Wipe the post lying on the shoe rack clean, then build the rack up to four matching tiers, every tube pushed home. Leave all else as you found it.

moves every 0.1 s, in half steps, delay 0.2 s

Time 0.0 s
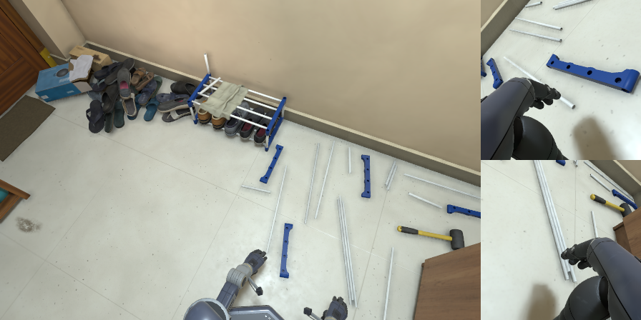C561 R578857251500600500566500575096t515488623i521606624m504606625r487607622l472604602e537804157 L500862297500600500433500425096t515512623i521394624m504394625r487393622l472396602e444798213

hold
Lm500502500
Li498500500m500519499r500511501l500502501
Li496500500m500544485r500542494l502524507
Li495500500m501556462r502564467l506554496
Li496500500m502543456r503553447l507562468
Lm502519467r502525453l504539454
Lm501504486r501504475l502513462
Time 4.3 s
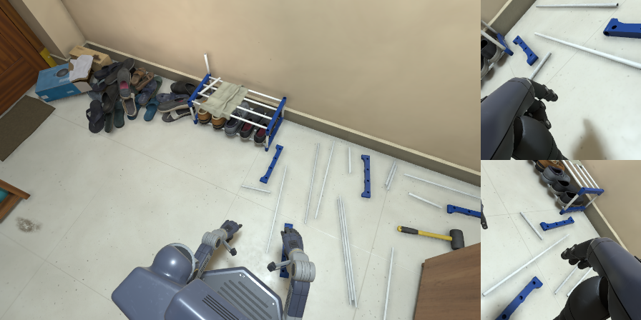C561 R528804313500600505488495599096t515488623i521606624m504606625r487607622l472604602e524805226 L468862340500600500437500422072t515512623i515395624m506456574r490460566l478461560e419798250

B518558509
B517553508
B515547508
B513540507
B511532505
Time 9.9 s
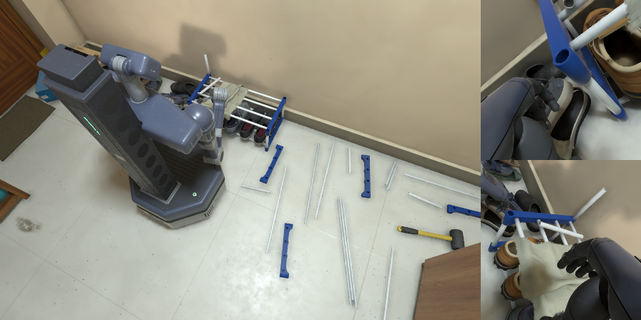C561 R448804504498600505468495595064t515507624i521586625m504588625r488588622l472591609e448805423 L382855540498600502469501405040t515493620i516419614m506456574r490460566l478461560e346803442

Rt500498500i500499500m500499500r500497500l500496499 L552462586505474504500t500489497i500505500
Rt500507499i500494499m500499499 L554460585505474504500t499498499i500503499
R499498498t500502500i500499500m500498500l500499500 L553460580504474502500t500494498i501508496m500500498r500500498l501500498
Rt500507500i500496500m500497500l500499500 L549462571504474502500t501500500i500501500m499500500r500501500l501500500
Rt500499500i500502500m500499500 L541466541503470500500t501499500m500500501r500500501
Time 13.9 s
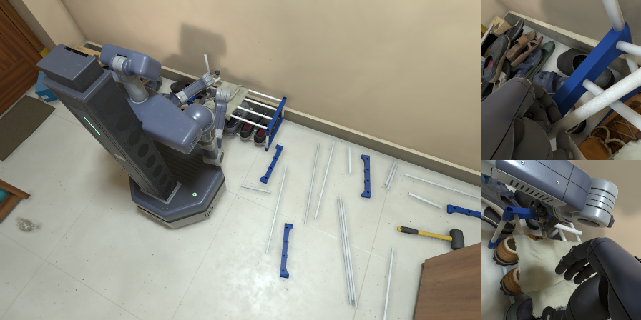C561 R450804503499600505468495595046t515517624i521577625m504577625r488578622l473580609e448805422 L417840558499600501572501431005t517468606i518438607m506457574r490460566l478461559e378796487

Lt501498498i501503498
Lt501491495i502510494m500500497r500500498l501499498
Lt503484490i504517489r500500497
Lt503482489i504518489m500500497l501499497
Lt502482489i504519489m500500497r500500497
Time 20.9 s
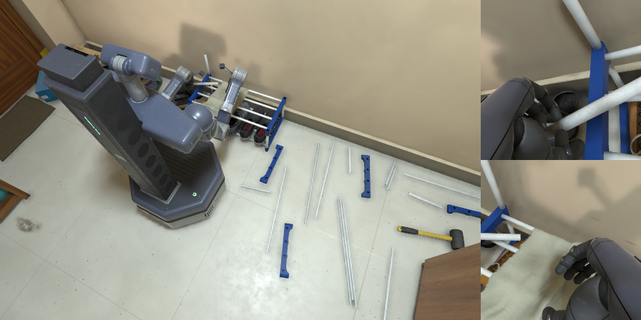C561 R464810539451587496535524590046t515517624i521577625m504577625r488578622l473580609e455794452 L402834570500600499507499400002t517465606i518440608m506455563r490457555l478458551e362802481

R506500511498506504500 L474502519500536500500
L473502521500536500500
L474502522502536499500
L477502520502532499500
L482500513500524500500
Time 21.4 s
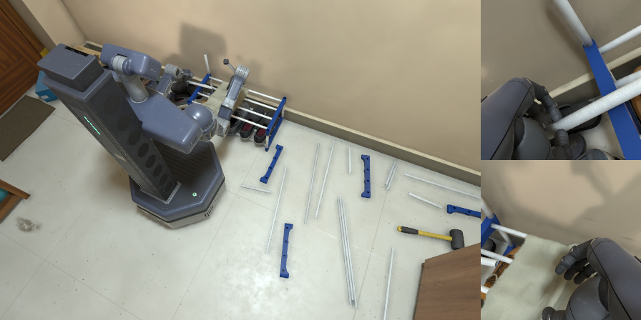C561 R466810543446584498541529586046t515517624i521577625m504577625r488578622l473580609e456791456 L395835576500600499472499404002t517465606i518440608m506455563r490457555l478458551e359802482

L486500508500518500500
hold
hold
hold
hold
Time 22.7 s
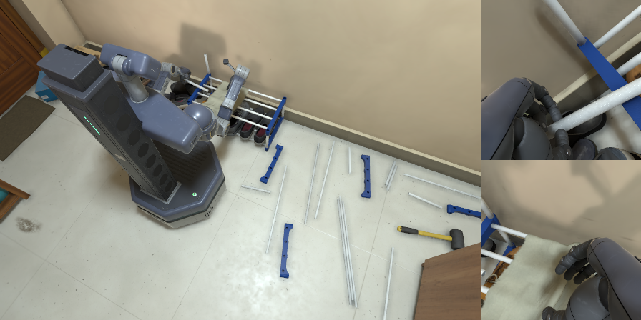C561 R466810543446584498541529586046t515517624i521577625m504577625r488578622l473580609e456791456 L392834579493600503457500410002t517465606i518440608m506455563r490457555l478458551e357802484

L518478491517494530500
L520482490516496531500
L524484489516498531500
L526490488515500526500
L528498487509500518500
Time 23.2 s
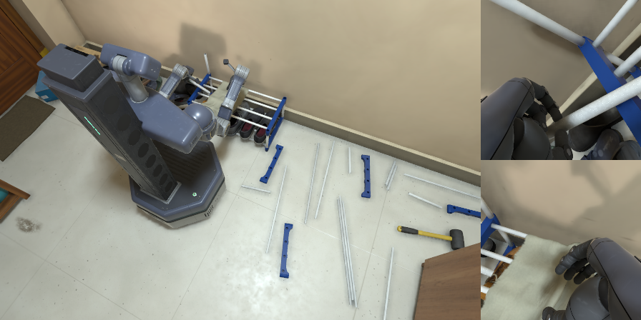C561 R466810543446584498541529586046t515517624i521577625m504577625r488578622l473580609e456791456 L396829577465592516461502408002t517465606i519440608m506455563r490457555l478458551e360802483

L526512485501500504500t503483490i504519487
L529524485493500488500
L532530483489500478500
L534528482489500476500
L536524481489500473500
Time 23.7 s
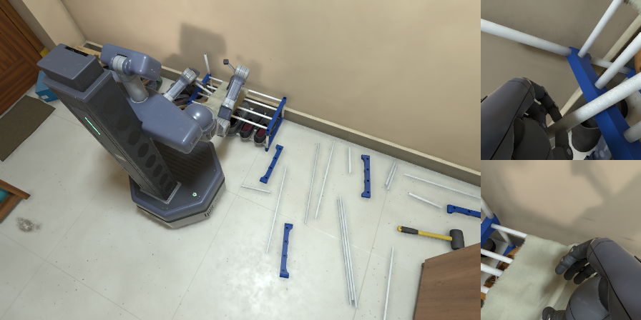C561 R466810543446584498541529586046t515517624i521577625m504577625r488578622l473580609e456791456 L404832573461590518462502408002t517465606i518440608m506455563r490457555l478458551e362802483

L535516483488500471500
L528506487495502471500
L517502490505504471500
L508498494513504470500
L500496497518504471500
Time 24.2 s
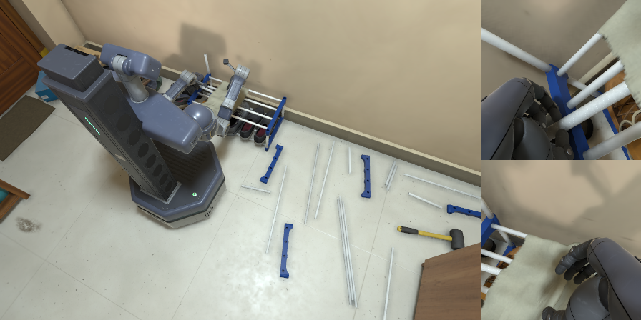C561 R466810543446584498541529586046t515517624i521577625m504577625r488578622l473580609e456791456 L413837568486598512461505408002t517465606i518440608m506455563r490457555l478458551e362802481

L499496498524504472500
L500496497524502472500
L500496497522502473500
L499498498521504474500
L500498500517504480500
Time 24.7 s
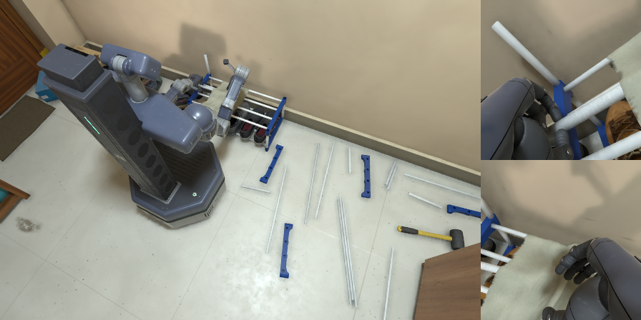C561 R466810543446584498541529586046t515517624i521577625m504577625r488578622l473580609e456791456 L415836569513594530464533413002t517465606i518440608m506455563r490457555l478458551e355805468

L500498500512502486500
hold
hold
L500498500502500499500
hold
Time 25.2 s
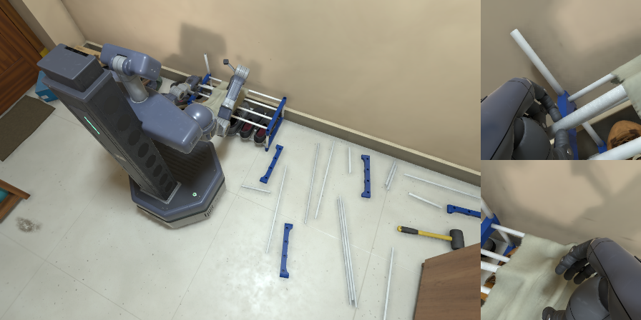C561 R466810543446584498541529586046t515517624i521577625m504577625r488578622l473580609e456791456 L416835569526588540467547418002t517465606i518440608m506455563r490457555l478458551e352806461

hold
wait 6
R488506507
R472512516
R450522530501502502500
R435530540
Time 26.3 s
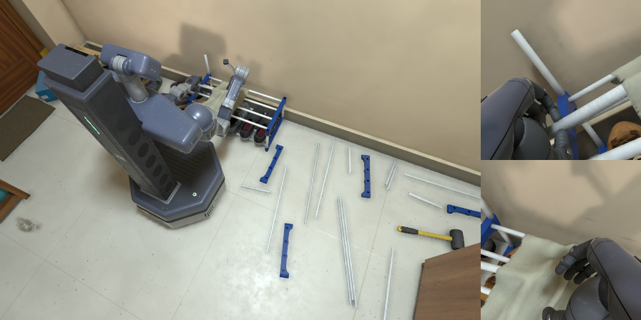C561 R465811544446584498541529586046t515517624i521577625m504577625r488578622l473580609e455791456 L416835569526588540467547418002t517465606i518440608m506455563r490457555l478458551e352806461

R431536542500500503500
R441538537498500504500
R459542526494502505500
R478544514491502504500
R492542506489500506500
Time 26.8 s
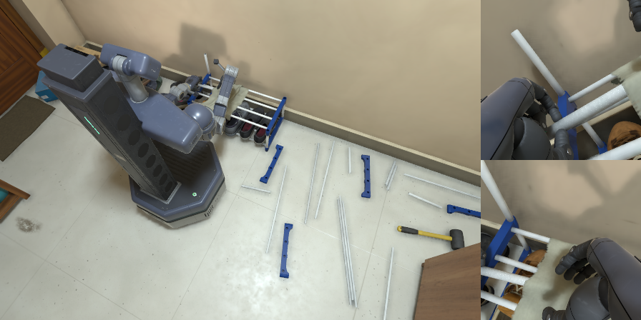C561 R449820554444583497541531586046t515517624i521577625m504577625r488578622l473580609e450790459 L416835569526588540467547418002t517465606i518440608m506455563r490457555l478458551e352806461

R498540501489500506500
R503530500491502504500
R502520499492502503500
R500508500
R500502500500500500500
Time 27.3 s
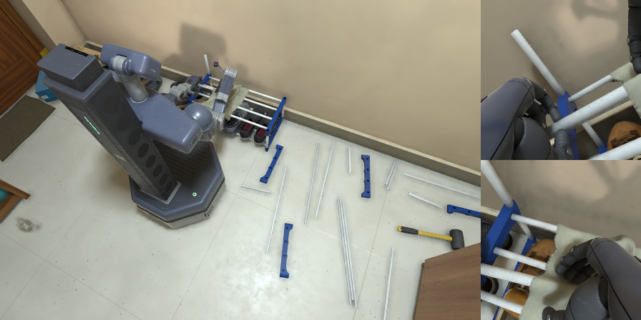C561 R446831556440579489540541582046t515517624i521577625m504577625r488578622l473580609e451786463 L416835569526588540467547418002t517465606i518440608m506455563r490457555l478458551e352806461

hold
hold
Rt500504500i500496500m500497500r500496500l500495500
Ri500495500m500496500r500495500l500494500
Rt500504500i500495500m500496500r500495500
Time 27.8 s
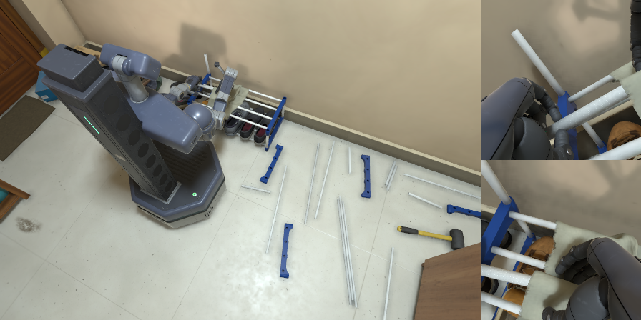C561 R446832556439579488540543581046t515517624i521577625m504577625r488577622l473580609e451786464 L416835569526588540467547418002t517465606i518440608m506455563r490457555l478458551e352806461

Rt500504500i500495500m500496500r500495500l500495500
Ri500495500m500496500r500495500l500495500
Rt500503500i500495500m500496500r500495500l500495500
Rt500503500i500495500m500496500r500495500l500495500
Rt500504500i500495500m500496500r500495500l500495500
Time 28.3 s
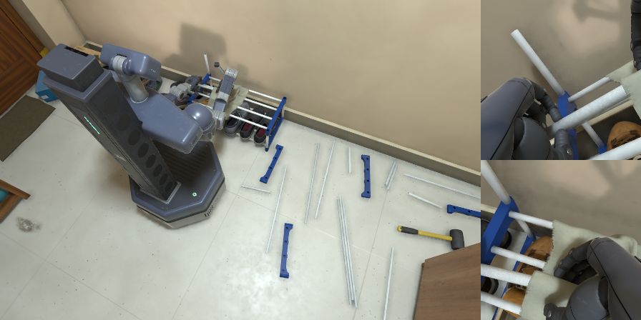C561 R446832556439579488540543581034t515522624i521570625m504571625r488570622l472571609e451786464 L416835569526588540467547418002t517465606i518440608m506455563r490457555l478458551e352806461

Ri500495500m500496500r500495500l500495500
Rt500504500i500495500m500496500r500495500l500495500
Rt500504500i500495500m500496500r500495500l500495500
Rt500504500i500494500m500496500r500495500l500495500
Rt500504500i500494499m500496500r500495500l500495500
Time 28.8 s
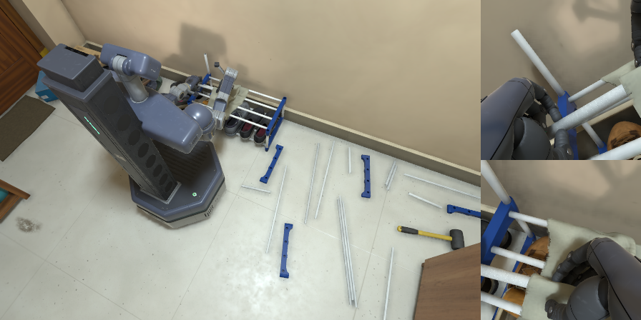C561 R446832556439579488540543581023t515526624i521563626m504565625r488563622l472564609e451786464 L416835569526588540467547418002t517465606i518440608m506455563r490457555l478458551e352806461

Rt500504500i500494499m500496500r500495500l500495500
Rt500505500i500493499m500496500r500495500l500495500
Rt500507500m500496501r500494500l500495500
Rt500503499i500498499m500495500r500494500l501495500
Rm500495500r500494499l501495500
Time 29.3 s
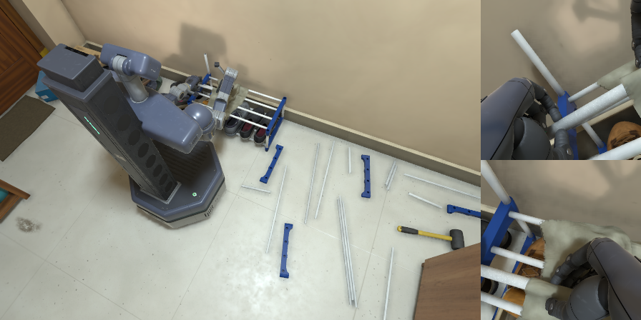C561 R446832556439579488540543581016t515528625i521558626m504559625r488556622l472556609e451786464 L416835569526588540467547418002t517465606i518440608m506455563r490457555l478458551e352806461

Rm500494499r500494499l501496500
Rm500494499l500497500
Rm500493499
Rm500493499
Rm500492499
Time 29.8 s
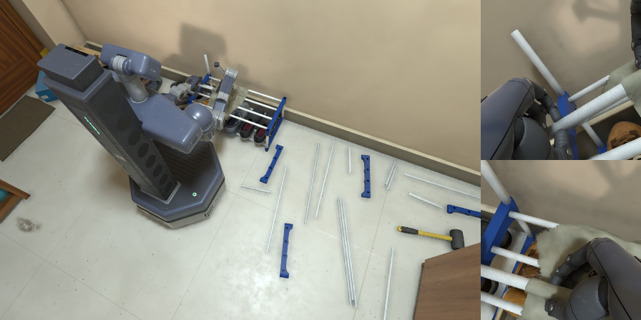C561 R446832556439579488540543581015t515526625i521557625m504555626r487548622l473549609e451786464 L416835569526588540467547418002t517465606i518440608m506455563r490457555l478458551e352806461

Rt500509499i500498500m500496498r500501500l500502500
Rt500515497i499495499m501495497l500501500
Rt501519495i499492497m501495496r501500500
Rt501519495i499491497m501493496r500498500l500499500
Rt500514497i500493498m500494497
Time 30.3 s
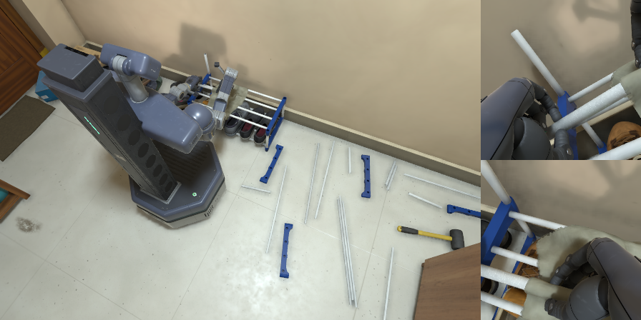C561 R446832556439578488540543581012t516528625i521557626m503553627r487549622l472550609e451786464 L416835569526588540467547418002t517465606i518440608m506455563r490457555l478458551e352806461

hold
hold
Rt500515496m501494497
Ri499492497
Rm501493497
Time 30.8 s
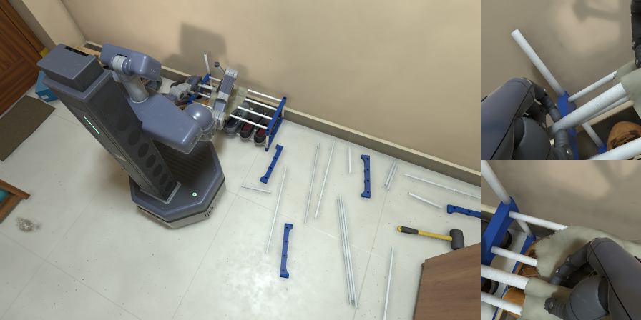C561 R446832556439578488540543581012t516528625i521557626m503553627r487547622l472549609e451786464 L416835569526588540467547418002t517465606i518441607m506455563r490457555l478458551e352806461

hold
hold
hold
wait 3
R500500497 L499498498500506493500
R499500496498500501500 L499498498501514484500
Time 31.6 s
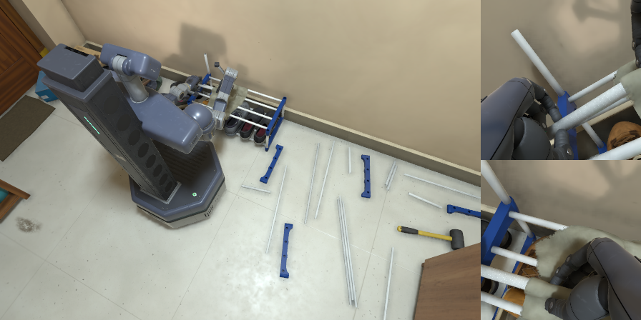C561 R446832556439578488540543581012t516528625i521557626m503552627r487547622l472549609e451786464 L416835569526588540467547418002t517465606i518441607m506455563r490457555l478458551e352806461

R499502496 L499498498501516482500
R498502497497500502500i500493498 L499496498503514480500
R496502495 L500496500503514480500
R496500495497500500500 L500496500501516479500
R498502494496500501500 L500494500502518476500
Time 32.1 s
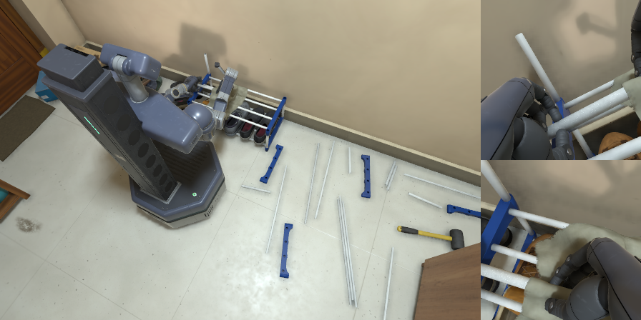C561 R446833555438577487539545580011t516528625i521557626m503552627r487547622l472549609e451786464 L416835569543582537465553423002t518465606i518441607m506455563r490457555l478458551e351806460

R498502494t500512497i499494498m501495498 L500492500502520473500
R498502494497500502500 L501492502502520473500
R498502497 L512494496502516476500
R499502498t500513497 L535498483
R499500498 L560502470
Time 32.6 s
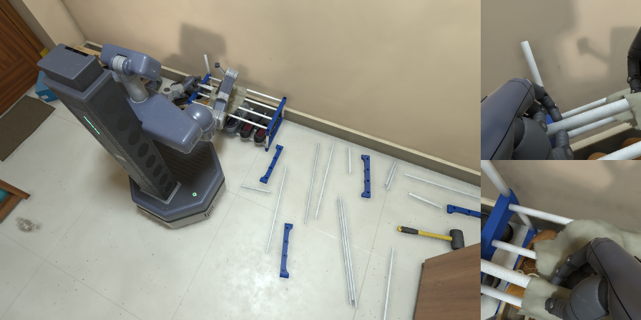C561 R445833554437576485539548579011t516528625i521557626m504552627r487547622l472549609e451785464 L417834569566570529465562430002t517465607i518441608m506455563r490457555l478458551e351806464

R496496501503498498500t502514497i500493498 L585506456496502501500
R496496501505498496500t502515496m500495497 L575506460492502503500
R494498499506500498500t503516496i499491498 L543502475491502504500
R494498499508500497500t503517496i499490497 L500496497492502503500
R494496502508500497500t503516496m501495498 L456492521492500503500
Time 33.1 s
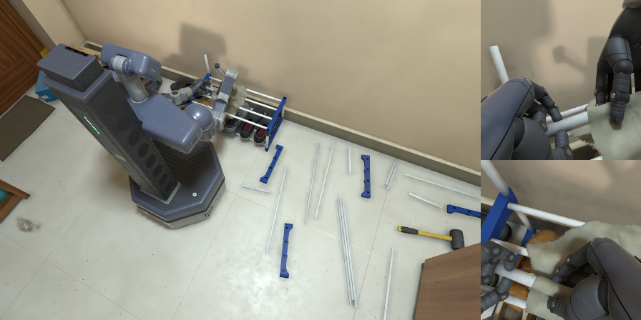C561 R446834553438577486539546580008t514531625i521558626m504550626r487547622l472549609e451786463 L432835561568569525465560428002t517465606i518440608m506455563r490457555l478458551e351806464

R498498501508500497500t502517495i500489496 L423490538492500503500
R504498499506500498500m501495498 L413490544491498504500
R508498497505500496500 L436492531492498506500
R508498497506502495500 L485496506494498505500
R503498498508502497500 L508498497492500503500
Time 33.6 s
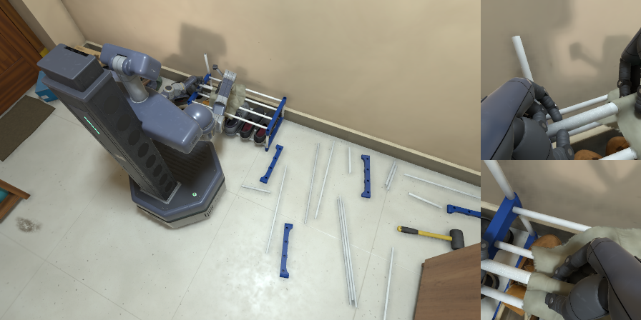C561 R444833554440579490539540583002t518535624i522557626m504546624r487547622l473549609e450789460 L419834568565573519463553424003t518465607i518441608m506455563r490457555l478458551e352806466

R502498499506500498500 L492496503491502504500
R500498500506498498500 L492496503491500504500
R500498500506500498500 L525502486492498503500
R500498497506500498500 L563506467492500503500
R497496500508500497500 L587508456492502503500
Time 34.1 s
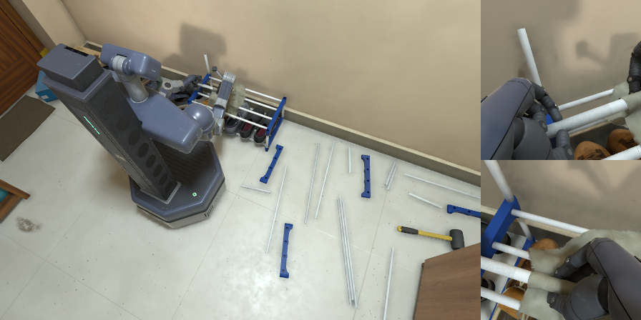C561 R445834553443582495541534585000t517536624i522556626m504545624r487547622l472549609e449791457 L418834568562577514462546420002t518465607i518441608m506455563r490457555l478458551e352806468

R497498500508500497500 L577506462494502505500
R496496501506500498500 L542502476494502505500
R496498501506500498500 L496498498492502503500
R496496501508500497500 L453494521491502504500
R500496500506500495500t500511497i499492497m500499500 L422492536491500504500
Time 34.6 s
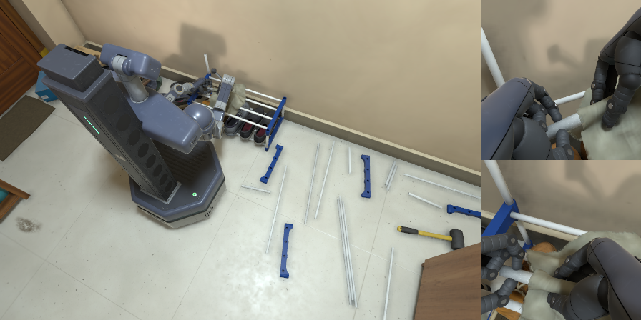C561 R445834553445583500542528586000t516536624i522556626m504545624r487547622l472549609e448793454 L432835561560580509460539417002t518465606i518441607m506455563r490457555l478458551e352806468

R504498499505500496500t499512496i499491497 L416490541492500503500
R506500498506500498500t499512496m500498499 L440492530494500505500
R505500496506500498500 L488496507494500505500
R505500496505500496500 L508496497492500503500
R503498498505500496500 L491496504492500503500e494498515
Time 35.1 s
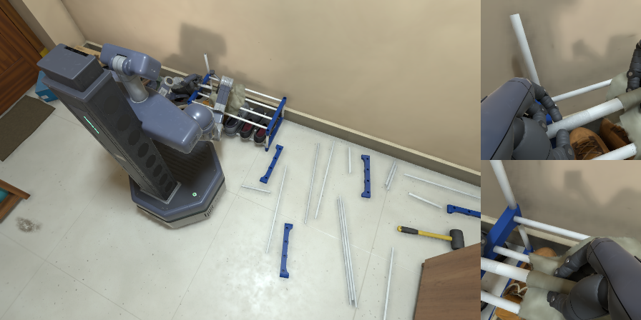C561 R445834554447585505542522588000t517537624i522555626m504545624r487547622l472549609e448795452 L417834568556583502458530414002t518465606i518441608m506455563r490457555l478458551e352805472

R499498498506500498500 L491496504492500503500
R500500497506500498500 L524500489492500503500
R503500498508500497500 L563504470492502503500
R497498500508500497500 L587506456492502503500
R494498499506500498500 L577506459492500503500
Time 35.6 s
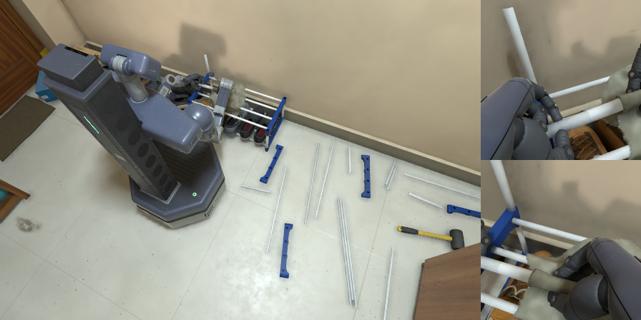C561 R446834553449586509543516589000t517538623i522555626m504545624r487547622l472549609e447797449 L421834566554584496458522412002t518465606i518441607m506455563r490457555l478458551e352805474

R493498500506498498500 L542502476492500503500
R493498500506498498500 L499498498492502503500
R494498499506500498500 L453496521492502506500
R497498500505500496500 L422492536492500506500
R503498498505500496500 L416490541492500503500
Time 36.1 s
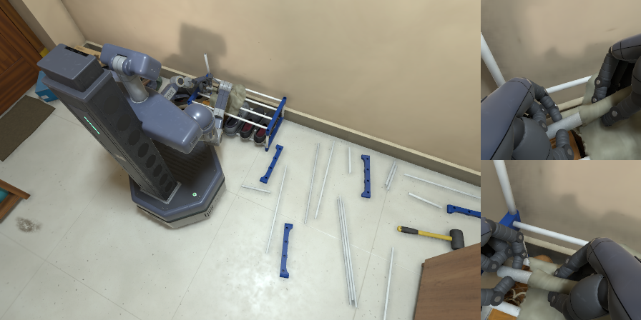C561 R445834553451586514543510590000t517538623i522554626m504546624r487547622l472549609e447798446 L430835561551586489457514411002t518465606i518441607m506455563r490457555l478458551e354804476

R506498498508500497500 L440492530492500503500
R504500499508500497500 L490496507492500503500
L518500494495500504500
L516500491
R499498498
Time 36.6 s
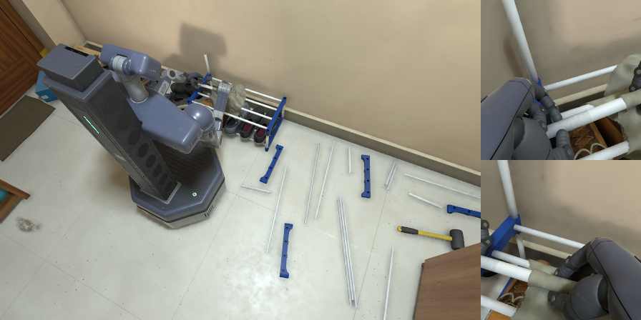C561 R445834554454587519543503590000t517538623i522554626m504546624r487547622l472549609e446799443 L418834567547586483456506410002t518465606i518441607m506455563r490457555l478458551e353803481

hold
hold
R497500500502500499500 L500498500t501482490i505519486
R497500500503500498500 L483496508496500501500
R499498498506500498500 L474496512492500503500
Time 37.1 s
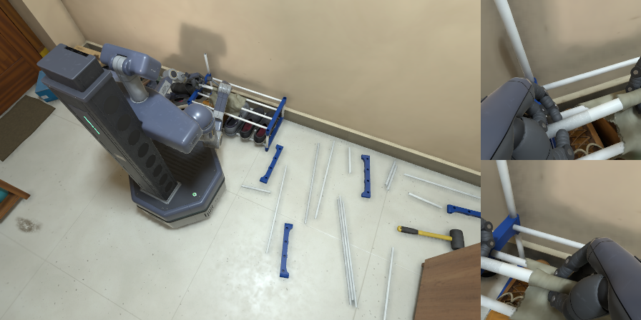C561 R445834553454587519543503590000t517538623i522554626m504546624r487547622l472549609e446800443 L419834566547587482456505410002t518465606i518441607m506455563r490457555l478458551e353803481

R503498498506502498500 L506498498492500503500
R503500498505502496500 L547502479492500503500
R499500498506500498500 L567504466492500503500
R496498501506498498500 L563504467494500505500
R497498500506498498500 L540502480494500505500
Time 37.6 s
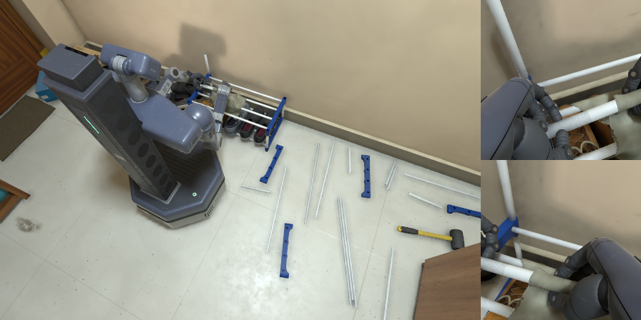C561 R446834553457587524544498590000t517538623i522554626m504546624r487547622l472549609e446800441 L423835564544586476456498410002t517465606i518441607m506455563r490457555l478458551e354802484

R497498500508500497500 L511500494492500503500
R496498501508500497500 L479496509492500503500
R497498500506500498500 L451494522491500504500
R502498499505500496500 L433492534491500504500
R503498498505500496500 L431492535492500503500
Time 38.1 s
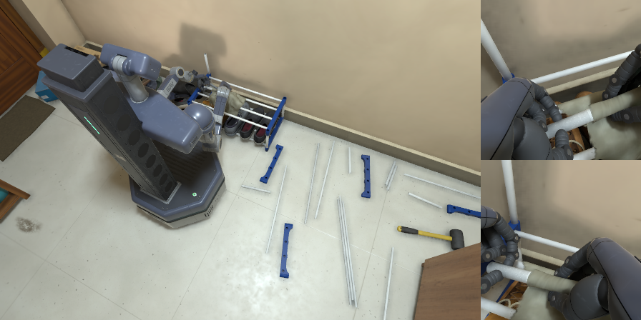C561 R445834554458586528543491590000t517538623i522554626m504546624r487547622l472549609e446801438 L426835562541586470456489411002t517465606i518441607m506455563r490457555l478458551e356801486

R502500496506500498500 L469494516494500505500
R504502495508502497500 L509498498494500505500
R503500498508502497500 L503498500492500503500
R499498498506500498500 L483496508492500503500
R499500498505500496500 L509500496492500503500
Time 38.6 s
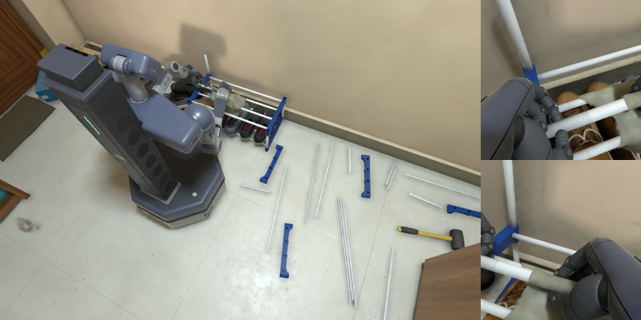C561 R445834553461586534543485589000t517539623i522554626m504546624r487547622l472549609e445802436 L418834566537585463457481412002t517465606i518441607m506455563r490457555l478458551e355799492

R503500498505500496500 L550502477492500503500
R499498498506500498500 L581506461492500503500
R496500498506500498500 L586506458492500503500e520494507
R494500499506498498500 L555504471492500503500
R496498501508498497500 L516500491492500503500
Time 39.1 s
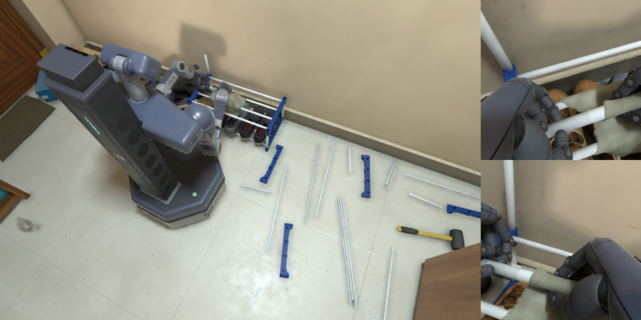C561 R446834553463585538543479588000t517539623i522554626m504546624r487547622l472549609e445803433 L428835561535583457458473414002t516465606i518441607m506455563r490457555l478458551e359798494

R496498501508500497500 L466496515492500503500
R497498500506500498500 L430492533492500506500
R502498499505500496500t499509497 L416490541492498506500
R505500496505500496500t499510497 L425492537492498503500
R505500496506500498500 L469496516492500503500
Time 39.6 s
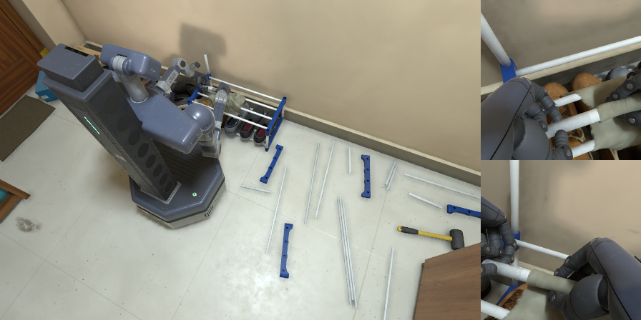C561 R445833554465584543542473587000t517539623i522555626m504546624r487547622l472549609e445804432 L423834563531581450459465416002t516465606i518441607m506455563r490457555l478458551e359795498

R505500496506502498500 L509498496494500505500
R502500496506502498500 L502498499494500505500
R499500498506500498500t499509497 L483496508492500503500
R500500500505500496500t499510497i499491497 L509500496492500503500
R502500499506500495500 L550502477492500503500
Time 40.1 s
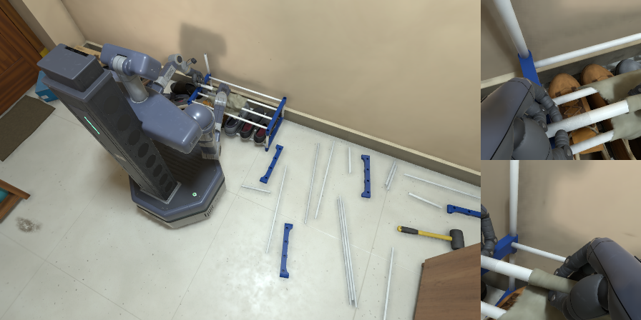C561 R445833553468582547541467585000t517539623i522554626m504546625r487547622l472549609e445804429 L416834566528578445460457419002t517465606i518441607m506455563r490457555l478458551e358793503

R498500497508498497500 L581506461492500503500
R496500498506500498500 L586506458492500503500
R494500499506500498500 L555504471492500503500
R494498502506498498500 L516500491492500503500
R496498501506498498500 L468496514492500503500
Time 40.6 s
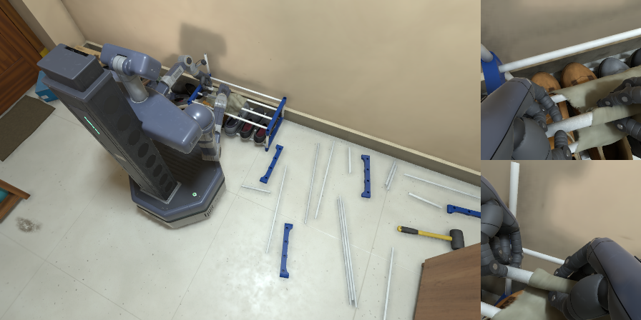C561 R446834553470580552541461583000t516539624i522555626m504546625r487547622l472549609e445804427 L431835559525575439462450422002t515465606i518441607m506455563r490457555l478458551e364791504

R497496500508500497500t500511496 L431492535492500503500
R502498499506502495500t499509497 L414492542492500503500
R503500498505502496500t499511496 L425492537492500506500
R505500496506500498500 L471494515492498506500
R504500495506500498500 L509498496492500503500
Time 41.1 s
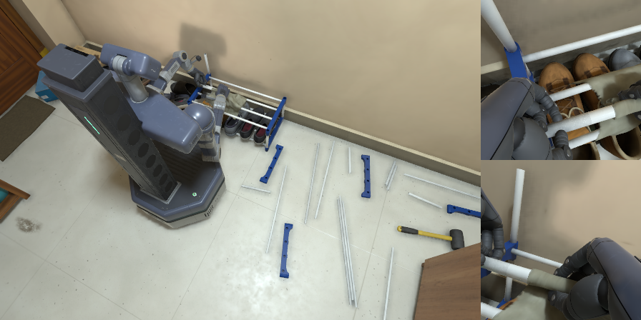C561 R445833554472578556539455581000t517539624i522555626m504546625r487547622l472549609e445805426 L418834565523571433463443427002t516465606i518441607m506455563r490457555l478458551e362787509

R502502496506500498500 L502500499492500503500
R497500500506500498500t499509497 L480496510494500502500
R502500499499500498500t499510497 L492496503502500499500
R503498498492500503500 L518498491509500496500
L522500489508500497500
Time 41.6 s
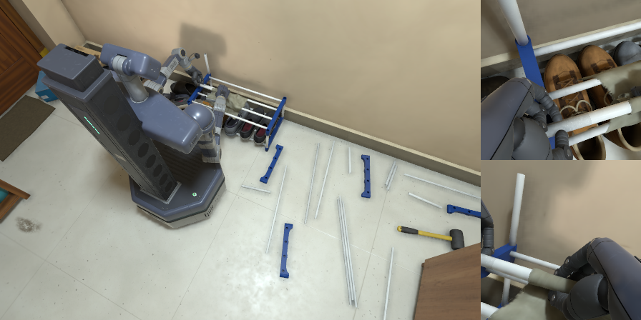C561 R445834554474576560538451578000t517539624i522554626m504546625r487547622l472549609e446805425 L415833566521567429465437430002t516465606i518441607m506455563r490457555l478458551e363783513

hold
hold
hold
hold
Rt499508497i499493497m500499499r500502500l500501500
